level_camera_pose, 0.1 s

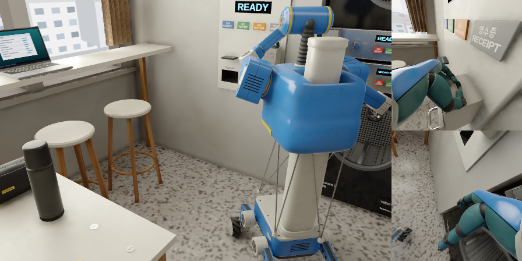R 693 602 1713, 3 98 -21, -14 21 97, 96, tips 15 -12 123, 21 106 124, 4 106 125. L 508 347 2060, 41 70 58, 82 0 -57, 11, tips 17 -28 107, 18 -64 108, 6 -45 66. Base. Camera 679, 0 42 91, 100 0 0
R673651678503598479486521597096t500500500i500500500m500500500 L627587765541570558582500443011t500500500i500500500m500500500 B500500500

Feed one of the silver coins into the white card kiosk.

L627587765541570558582500443007t500499499i500504498
